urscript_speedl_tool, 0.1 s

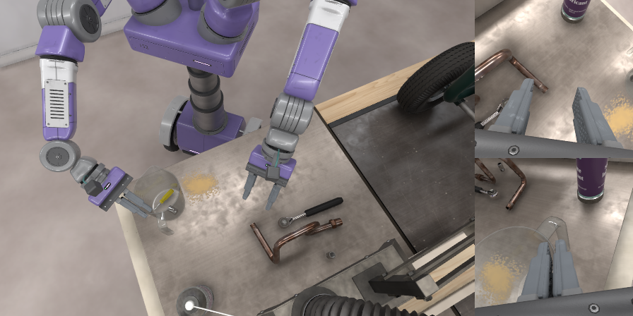R -228 687 160, 70 57 -42, -54 5 -84, 7. L 53 643 180, -24 81 -54, -90 2 44, 48. Camera 830, 0 91 40, 100 0 0

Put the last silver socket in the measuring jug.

speedl(in_tool([0.000, 0.000, 0.000, 0.00, 0.00, 0.00]), a=5) # right
rq_move(255) # right
speedl(in_tool([-0.067, -0.228, -0.031, 0.09, 0.19, -0.12]), a=5) # left
rq_move(124) # left
